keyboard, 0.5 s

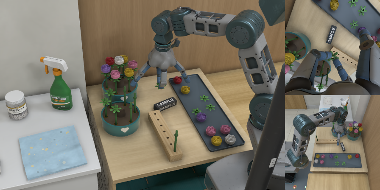R 87 891 1172, 0 100 0, 12 0 -99, 13, tips 0 -16 157, 107 0 151, 0 16 157, -108 0 151. Base. Camera 1059, 1 63 78, 100 -2 0

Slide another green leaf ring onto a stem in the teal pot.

> a87 r19 s78 q6 x13
